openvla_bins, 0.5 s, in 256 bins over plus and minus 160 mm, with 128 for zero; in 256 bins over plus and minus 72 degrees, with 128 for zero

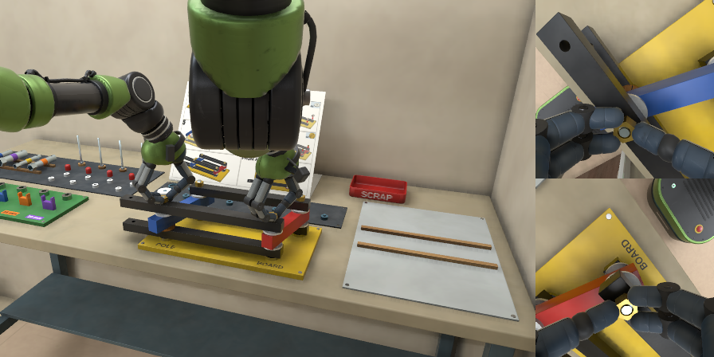R 10 78 872, -8 94 32, -77 15 -63, 7, tips 0 -13 129, 12 11 130, -12 11 130. L -220 49 935, -9 94 33, 84 -10 52, 7, tips 0 15 129, 12 -10 130, -12 -10 130. Base. Camera 496, 2 -93 -38

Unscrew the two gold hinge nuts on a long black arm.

128 126 127 129 112 121 19 128 120 132 128 135 131 128 134 131 128 126 127 128 112 122 19 128 135 131 128 121 131 128 121 131 128 128 128
